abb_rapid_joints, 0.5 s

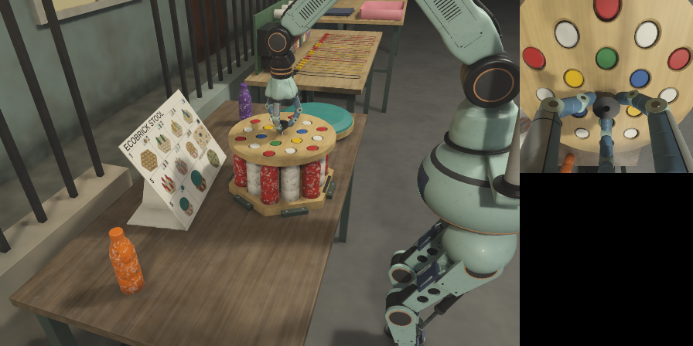R joints -1 28 100 -1 45 -149, 498 6 223, 0 -1 -100, -87 50 -1, 33, tips 0 -25 145, 21 12 145, -21 12 145. Torso joints 298. Base. Camera 186 1024 724, 30 -79 -54, -94 -34 -4
MoveAbsJ [-1.0,28.5,100.2,-1.1,44.9,-148.6], vmax, fine, tool0;
g_MoveTo 32.8;
Set_thumb [0.0,-25.1,145.3];
Set_index [20.6,11.8,145.1];
Set_middle [-21.1,12.1,144.8];
Set_torso [298.2];
Set_base [0.0,0.0,0.0];

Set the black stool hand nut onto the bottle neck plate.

MoveAbsJ [-0.9,29.8,100.6,-1.1,43.2,-148.6], vmax, fine, tool0;
g_MoveTo 18.2;
Set_thumb [0.0,-14.7,141.5];
Set_index [6.0,3.2,138.4];
Set_middle [-7.3,5.7,138.8];
Set_base [0.2,-0.2,0.0];
